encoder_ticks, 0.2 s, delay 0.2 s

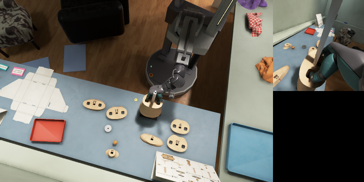R joints -15 97 59 -38 -75 98, 691 58 1023, 40 11 -91, 30 -95 2, 39, tips 15 6 121, 15 86 122, 6 34 80, -8 29 72, -18 31 64. Torso joints 627. Base. Camera 1051 150 2178, -29 -18 -94, -52 86 0
1878,3157,59,1610,1194,3164,39,15,6,121,15,86,122,6,34,80,-8,29,72,-18,31,64,627,0,0,2048

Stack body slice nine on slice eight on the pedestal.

1826,3221,29,1601,1117,3168,46,14,4,122,15,90,122,7,36,86,-8,31,77,-18,32,69,627,0,0,2048
